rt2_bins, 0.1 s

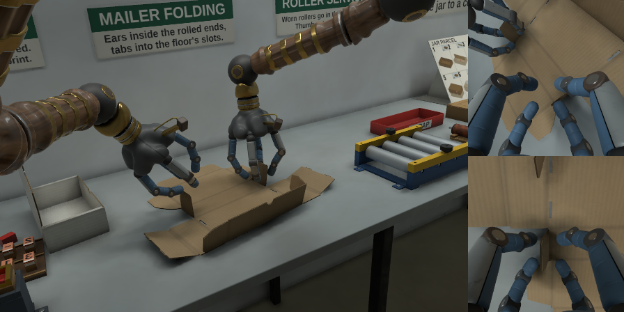R 748 -126 838, -14 -2 -99, 58 81 -10, 52, tips 0 -33 179, 35 2 180, -1 38 181, -32 0 179. L 706 103 900, 10 -61 -78, -99 -15 -1, 44, tips 0 32 179, 31 0 179, 0 -32 179, -31 0 179. Base. Camera -94 362 1283, 83 -41 -38, -47 -88 -8

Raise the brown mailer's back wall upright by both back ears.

0 129 127 131 126 137 128 201 128 128 128 128 128 128 128 128 128 128 128 128 128 129 129 135 128 121 198 128 128 128 128 128 128 128 128 128 128 128 128 128 128 128
